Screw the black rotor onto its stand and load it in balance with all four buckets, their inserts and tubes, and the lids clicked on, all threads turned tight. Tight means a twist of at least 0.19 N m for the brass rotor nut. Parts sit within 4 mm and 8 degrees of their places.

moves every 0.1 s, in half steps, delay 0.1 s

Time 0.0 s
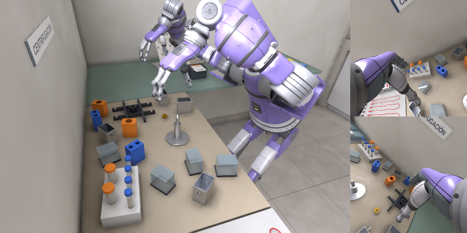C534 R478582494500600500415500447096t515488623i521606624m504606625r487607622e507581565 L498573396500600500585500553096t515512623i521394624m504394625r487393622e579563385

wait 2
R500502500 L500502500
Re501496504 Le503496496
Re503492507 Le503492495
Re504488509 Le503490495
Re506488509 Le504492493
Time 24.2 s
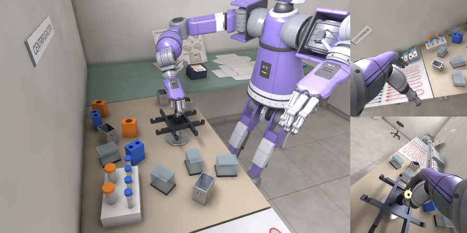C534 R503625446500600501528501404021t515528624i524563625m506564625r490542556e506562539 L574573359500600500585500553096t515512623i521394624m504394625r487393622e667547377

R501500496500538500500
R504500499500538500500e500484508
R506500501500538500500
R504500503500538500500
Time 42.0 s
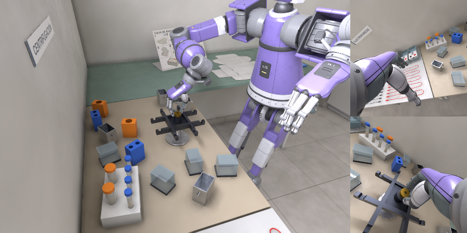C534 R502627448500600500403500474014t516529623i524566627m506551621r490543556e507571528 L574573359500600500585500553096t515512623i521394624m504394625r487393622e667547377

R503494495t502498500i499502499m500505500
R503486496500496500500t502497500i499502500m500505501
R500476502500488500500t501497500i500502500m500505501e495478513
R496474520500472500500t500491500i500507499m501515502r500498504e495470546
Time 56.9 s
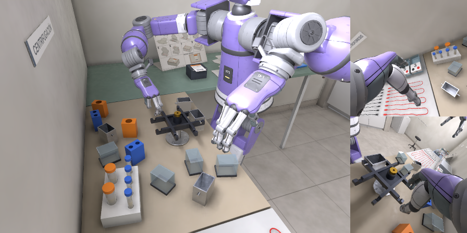C534 R471623447501600500548500412059t515510624i524584625m506584625r490540566e462560539 L533573346500600500583500555096t515512623i521394624m504394625r487393622e625546366

R414520492500566500500
R414516490500568502500
R412516490500568502500
R412518490500568502500
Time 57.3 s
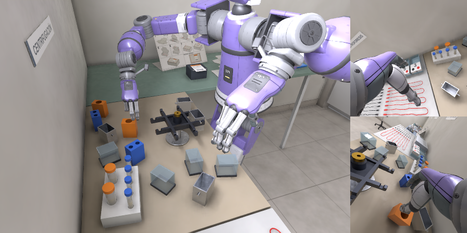C534 R453627445500600500501500400059t515510624i524584625m506584625r490540566e463560540 L533573346500600500583500555096t515512623i521394624m504394625r487393622e625546366

R414518490500566500500e494504478
R414518490500566502500e492508472
R417518489502564502500e493514466
R426522491502558502500e494520462
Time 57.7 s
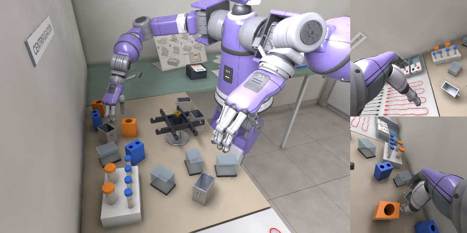C534 R434630443500600499455500411059t515510624i524584625m506584625r490540566e461562534 L533573346500600500583500555096t515512623i521394624m504394625r487393622e625547366

R446524493500542502500
R472530496502524500500
R488526498
R496516497500502502500
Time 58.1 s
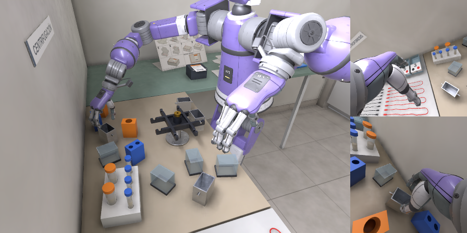C534 R424636442501600500432500426059t515510624i524584625m506584625r490540566e461566529 L533573346500600500583500555096t515512623i521394624m504394625r487393622e625547366

R500510500
R502504500
hold
hold
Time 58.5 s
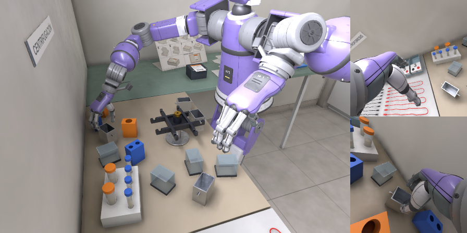C534 R424637442500600500432500426059t515510624i524584625m506584625r490540566e461567529 L533573346500600500583500555096t515512623i521394624m504394625r487393622e625547366

R500506498
R502514498
R502524498
R502530500502500500500t500503500i500497500m500497500
